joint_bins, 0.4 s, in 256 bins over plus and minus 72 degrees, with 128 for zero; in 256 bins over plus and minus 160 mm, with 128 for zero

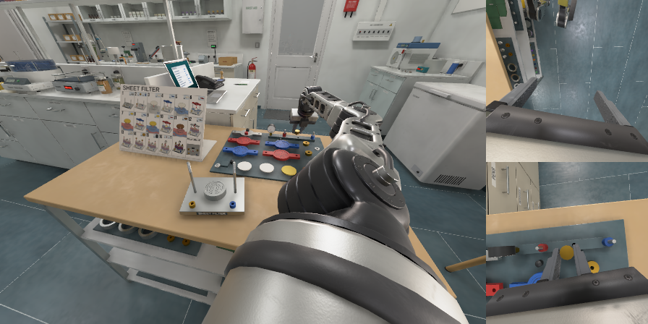R joints 118 102 -110 43 -103 66 9, 190 -854 866, 18 -40 -90, -91 -40 0, 25. L joints 136 40 -99 82 123 -115 47, 407 224 1171, 0 0 -100, 0 100 0, 110. Torso joints 323. Base. Head -62 36. Camera 81 -77 1211, 38 -71 -59, -88 -47 0

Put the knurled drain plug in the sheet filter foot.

129 140 138 164 112 141 147 0 128 128 128 128 128 128 128 255 129 128 128 128 128 128
